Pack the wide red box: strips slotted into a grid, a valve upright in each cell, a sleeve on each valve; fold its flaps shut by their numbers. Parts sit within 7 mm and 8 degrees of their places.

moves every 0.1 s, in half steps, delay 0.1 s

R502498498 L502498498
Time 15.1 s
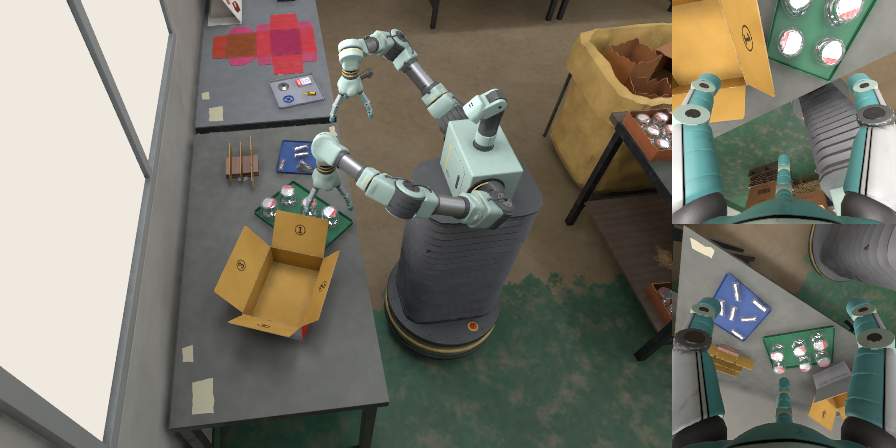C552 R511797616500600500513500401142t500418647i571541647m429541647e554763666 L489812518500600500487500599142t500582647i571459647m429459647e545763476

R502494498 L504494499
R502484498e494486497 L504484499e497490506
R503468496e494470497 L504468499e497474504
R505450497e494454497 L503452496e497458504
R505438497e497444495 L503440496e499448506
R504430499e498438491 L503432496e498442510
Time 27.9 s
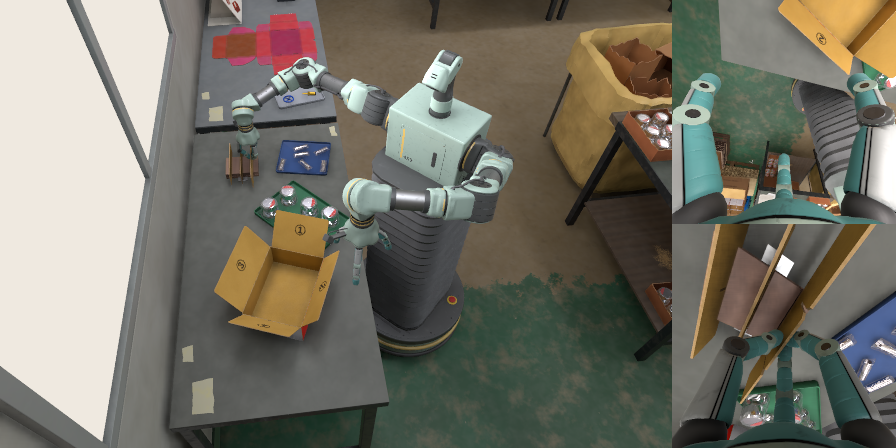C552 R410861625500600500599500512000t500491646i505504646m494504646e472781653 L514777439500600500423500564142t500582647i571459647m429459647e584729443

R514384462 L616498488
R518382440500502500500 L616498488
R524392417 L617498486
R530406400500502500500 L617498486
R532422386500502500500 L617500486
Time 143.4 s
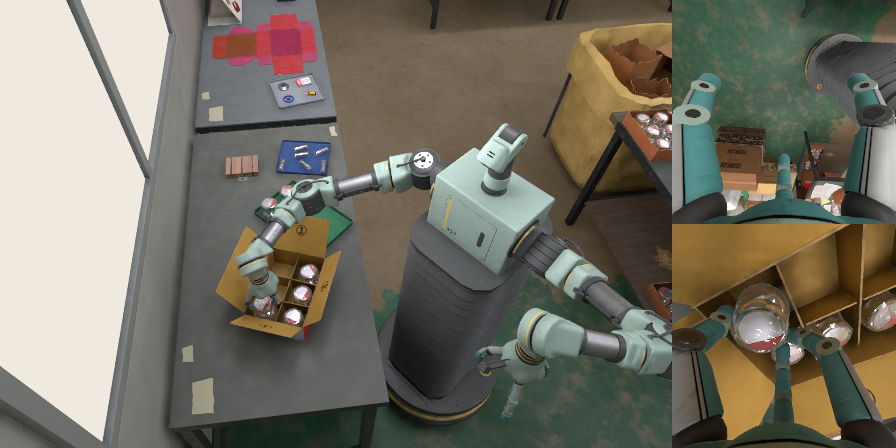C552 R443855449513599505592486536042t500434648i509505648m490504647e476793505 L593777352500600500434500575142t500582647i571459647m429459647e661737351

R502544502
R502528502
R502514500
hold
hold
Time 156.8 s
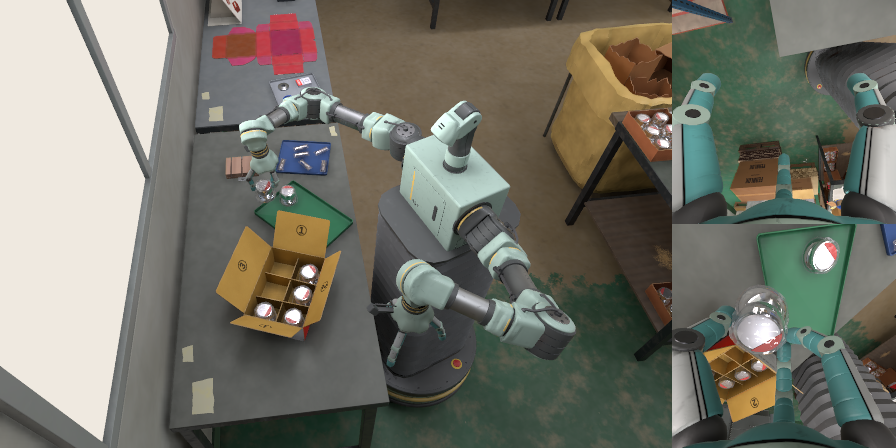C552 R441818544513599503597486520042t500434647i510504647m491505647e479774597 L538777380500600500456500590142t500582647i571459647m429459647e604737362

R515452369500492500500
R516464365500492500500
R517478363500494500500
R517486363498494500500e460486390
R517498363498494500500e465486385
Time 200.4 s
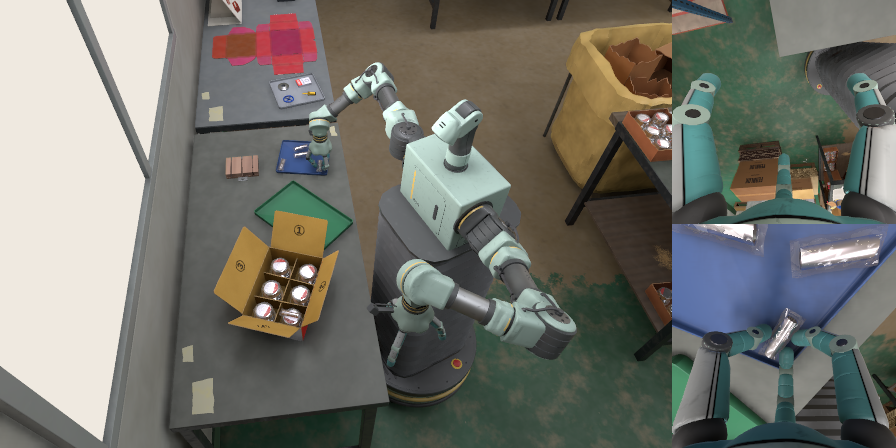C552 R482878625500600500600500492022t500476646i513511643m488511643e537776634 L538777380500600500456500590142t500582647i571459647m429459647e604736362

Rm502495499
hold
hold
R502490500
R502476500
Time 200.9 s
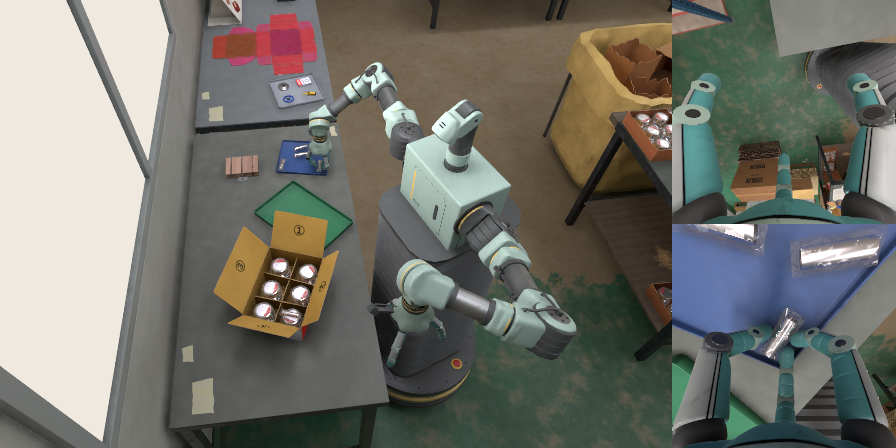C552 R482878625500600500600500492020t500476646i511510642m489510643e537776634 L538777380500600500456500590142t500582647i571459647m429459647e604736362

R500452498500498500500
R500426492500494500500
R496402479500490500500e527472505
R489386463500484500500e522472504
R480384443500478500500
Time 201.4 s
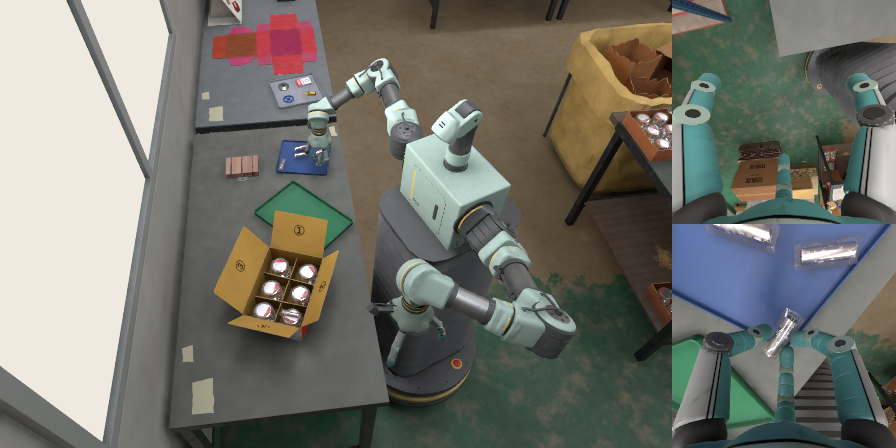C552 R481865623500600500600500496020t500476646i511510642m489510643e541773635 L538777381500600500456500590142t500582647i571459647m429459647e604736362

R474390426500474500500
R469404408500470500500
R465416395500470500500
R465428385500470500500
R466438381500470500500
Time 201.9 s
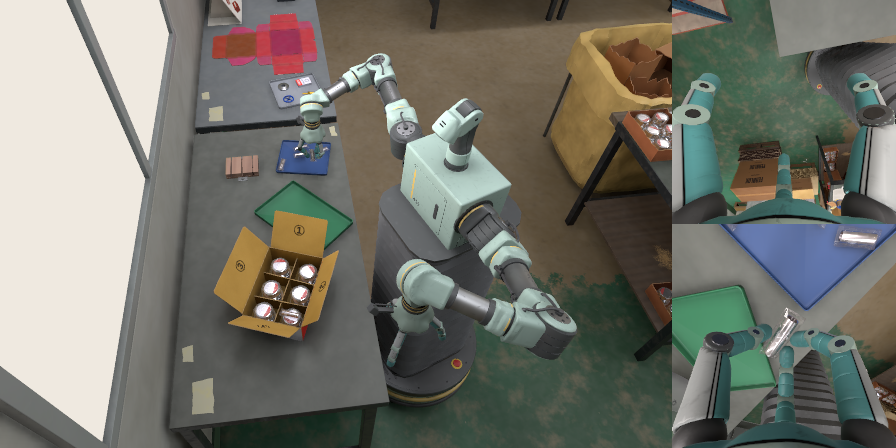C552 R475844606500600500599500516020t500476646i511510642m489510643e538767634 L538777380500600500456500590142t500582647i571459647m429459647e604736362

R467448375500470500500
R468454373498470500500
R470460370498470500500
R473466368498470500500
R475468369500470500500
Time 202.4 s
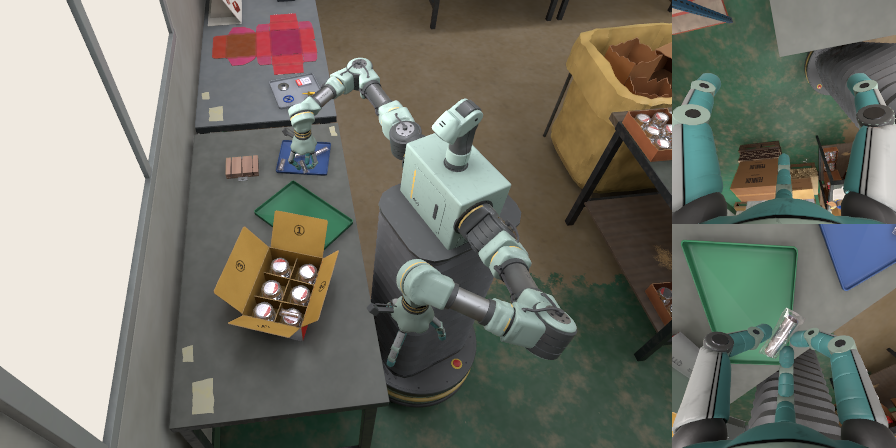C552 R468834579500600500593500537020t500476646i511510642m489510643e520768629 L538777380500600500456500590142t500582647i571459647m429459647e604736362

R477470367500470500500
R479470366500470500500
R481470366500470500500e386506417 Le500500500
R484470364500470500500
R487470365500470502500
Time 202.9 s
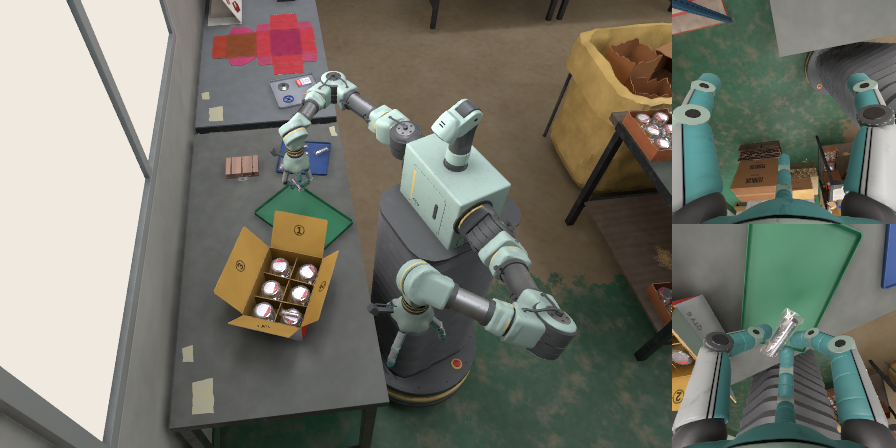C552 R463828551500600500582500557020t500476646i511510642m489510643e497771616 L538777380500600500456500590142t500582647i571459647m429459647e604736362

R491470366498470500500
R493472366498470500500
R496472365498470500500
R498474363500470502500
R500476364500470502500
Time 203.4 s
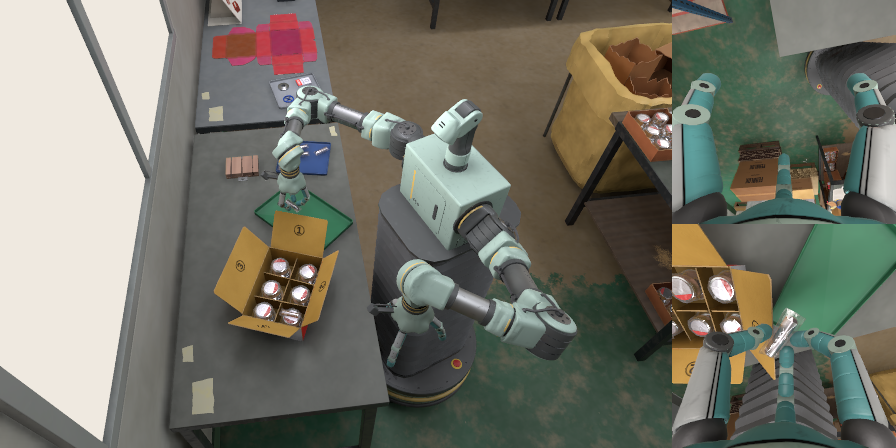C552 R461822522500600500568500574020t500476646i511510642m489510643e476770593 L538777380500600500456500590142t500582647i571459647m429459647e604736362

R502480364500470500500
R506490365500470500500
R508500365498472500500
R512514366498472502500
R513528370498472502500
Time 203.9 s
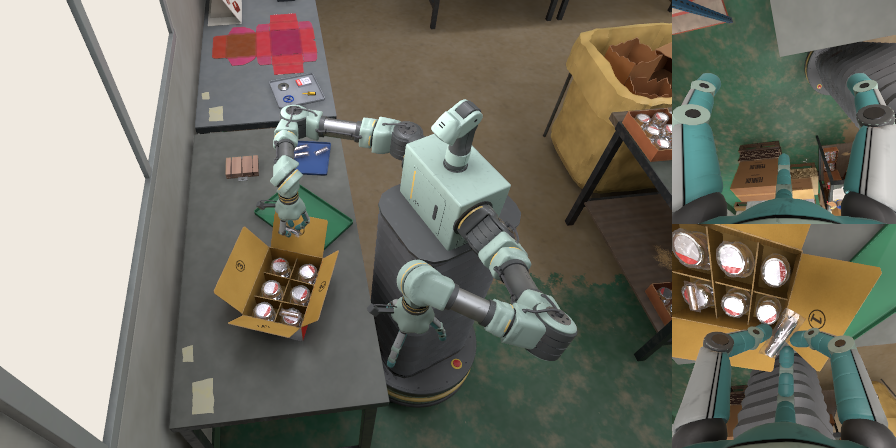C552 R461820493500600500550500586020t500476646i511510642m489510643e464768566 L538777380500600500456500590142t500582647i571459647m429459647e604736362

R513550378500470500500
R513570390500470500500
R513592411498474500500
R511606433498478502500
R508606459498484502500
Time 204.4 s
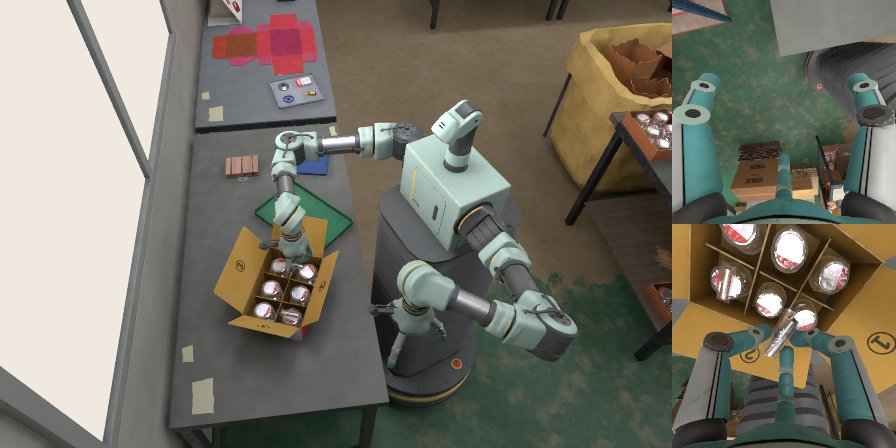C552 R464834469500600501531499595020t500476646i511510642m489510643e462774540 L538777380500600500456500590142t500582647i571459647m429459647e604736362

R506594479
R503570493
R502548498498498500500
R502524500
hold
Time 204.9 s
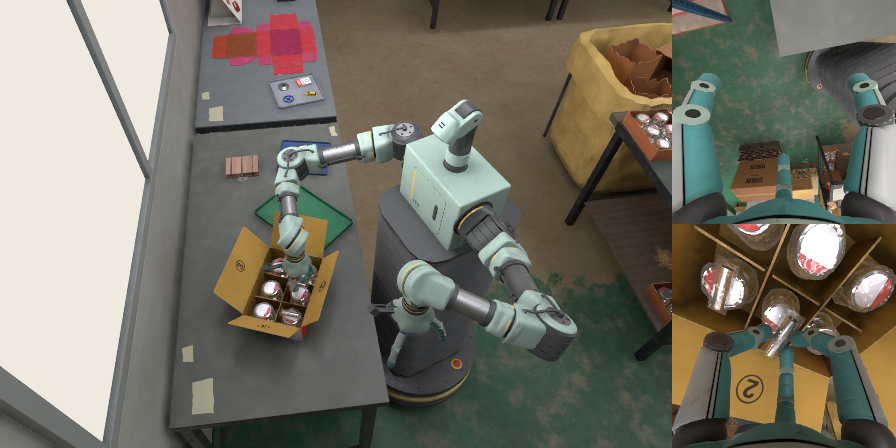C552 R465851464500600500526500597020t500476646i511510642m489510643e463785534 L538777380500600500456500590142t500582647i571459647m429459647e604736362

R502500502
hold
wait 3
R501498506
hold
hold
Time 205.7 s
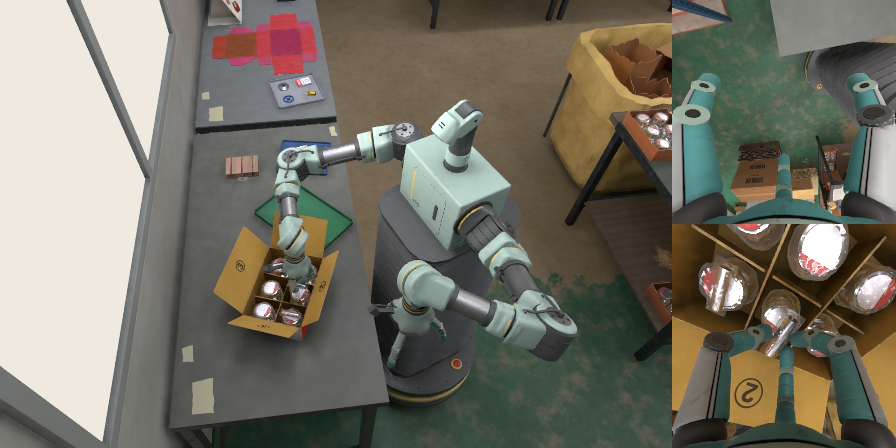C552 R465852464500600500526500597020t500476646i511510642m489510643e464786535 L538777380500600500456500590142t500582647i571459647m429459647e604736362

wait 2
R499502504
R499510504
R501524504
R501534504
R502536502
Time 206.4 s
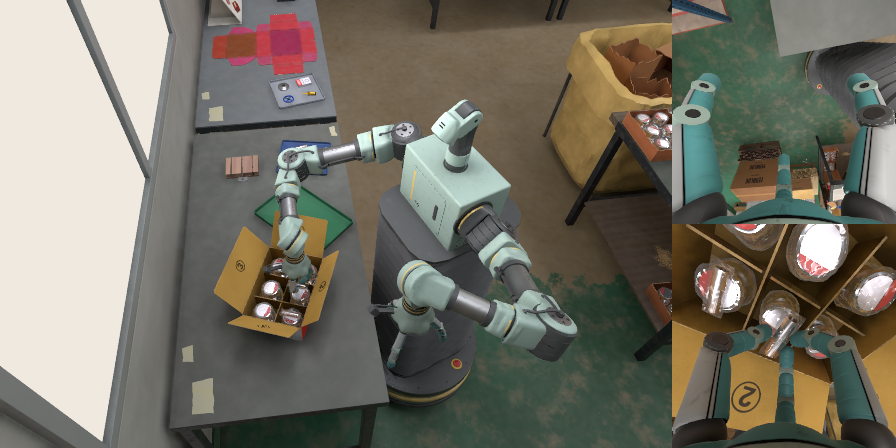C552 R464854465500600500526500597020t500476646i511510642m489510643e464787535 L538777380500600500456500590142t500582647i571459647m429459647e604736362

R502534502
R502526502
R501520504
hold
hold
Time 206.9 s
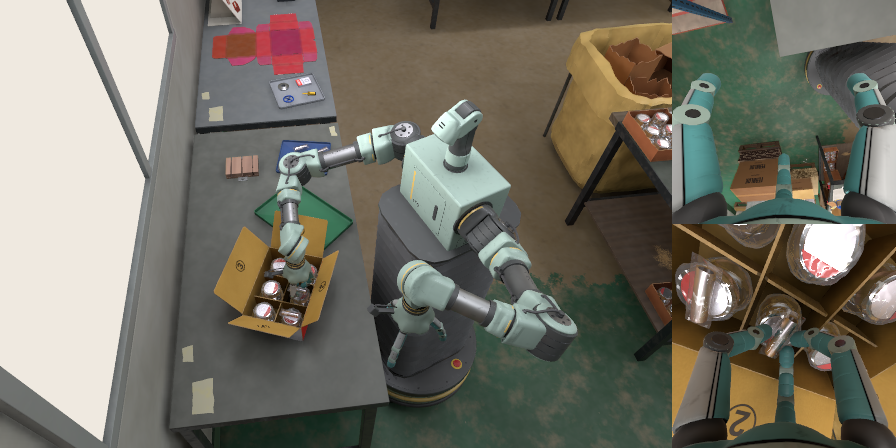C552 R465861465500600500526500597020t500476646i511510642m489510643e465791535 L538777380500600500456500590142t500582647i571459647m429459647e604736362

hold
R502498502
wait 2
Rt500508497i500496500m500496499
Rt500503498i505499501m495499501
Rt500498499i511503503m489503503
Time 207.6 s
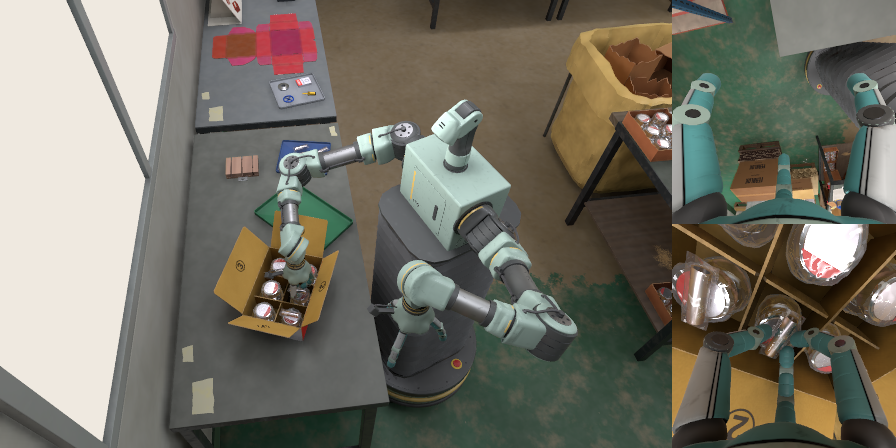C552 R465862465500600500526500597020t500476646i511510643m489510643e465792535 L538777380500600500456500590142t500582647i571459647m429459647e604736362

Rt500496501i513504504m487504504
Rt500496501i512503503m488504503
Ri506502502
Rt500499500i502501500m498501500
hold
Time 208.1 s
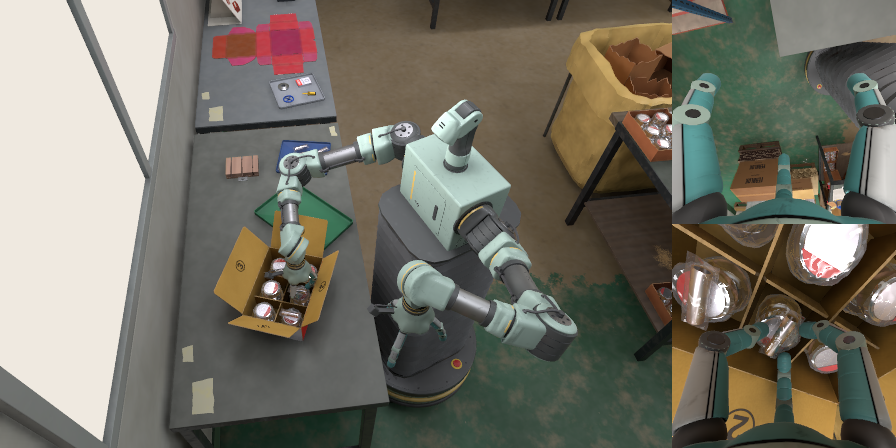C552 R465862465500600500526500597042t500471647i525514647m475515647e465792535 L538777380500600500456500590142t500582647i571459647m429459647e604736362

R502492502i499500500m500499500
R502484502
R501464504
R499444506502504500500
R498418512502508500500
R498396522500514500500
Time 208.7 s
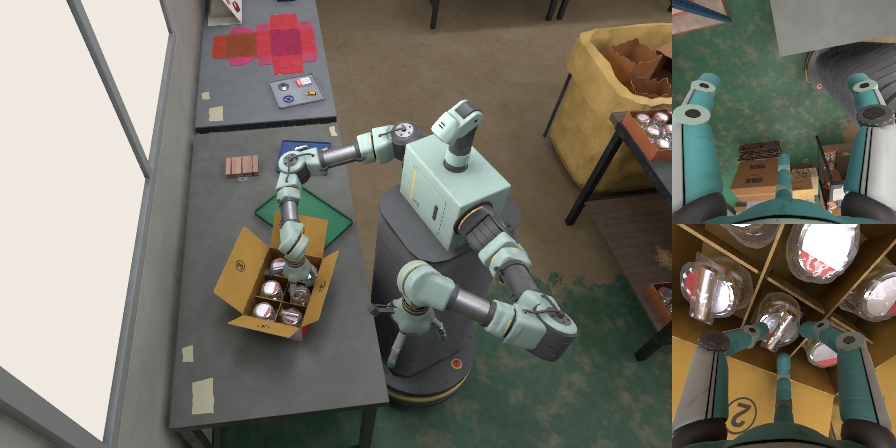C552 R465857465500600500526500597041t500471647i525514647m475514647e464789535 L538777380500600500456500590142t500582647i571459647m429459647e604736362

R498382540500520500500e489438537
R494380560500526500500
R492390582500530500500
R488406602500530500500
R486426615500532500500
